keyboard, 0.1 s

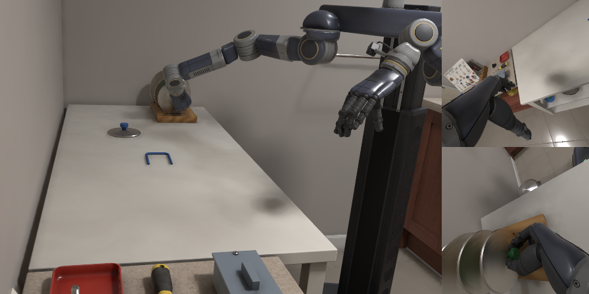R -156 409 1977, -41 30 86, 70 71 9, 19, tips 16 22 124, 24 54 126, 7 58 125, -10 43 56, -22 42 51. L 333 250 1046, 0 100 0, 89 0 45, 96, tips 15 12 123, 21 -106 124, 4 -106 125, -13 -107 122, -28 -104 102. Base. Camera 487, 2 29 96, 100 -7 0

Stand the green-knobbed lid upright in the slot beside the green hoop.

R> f2 w1 x15
